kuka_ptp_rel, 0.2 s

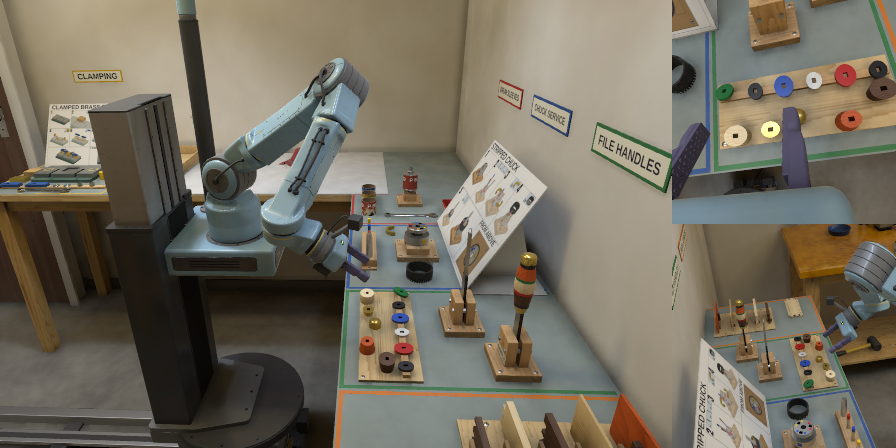R joints 17 52 -58 128 -36 -100 -116, 417 -348 123, 80 -3 -60, 0 -100 5, 72. Torso joints 514. Base. Camera 419 -1148 592, -6 91 -41, 100 6 -2

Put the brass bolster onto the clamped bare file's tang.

PTP_REL {A1 0.49, A2 1.29, A3 -0.91, A4 0.19, A5 0.40, A6 -3.82, A7 1.23}
